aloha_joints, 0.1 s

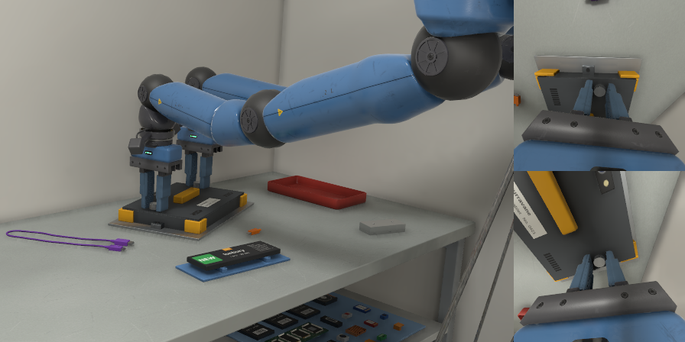R joints -1 63 33 0 -97 91, 740 -201 909, 0 0 -100, 100 0 0, 27. L joints -18 63 34 0 -97 -71, 706 8 908, 0 0 -100, 100 0 0, 27. Torso joints 599. Base. Camera -172 1201 1317, 47 -86 -22, -87 -49 6
[-0.320, 1.094, 0.599, 0.000, -1.694, -1.248, 0.28, -0.021, 1.106, 0.578, 0.004, -1.685, 1.593, 0.28, 0.599, 0.000, 0.000, 0.000]

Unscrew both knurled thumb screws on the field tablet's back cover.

[-0.320, 1.094, 0.600, 0.000, -1.695, -1.719, 0.28, -0.021, 1.107, 0.574, 0.005, -1.681, 2.064, 0.28, 0.599, 0.000, 0.000, 0.000]
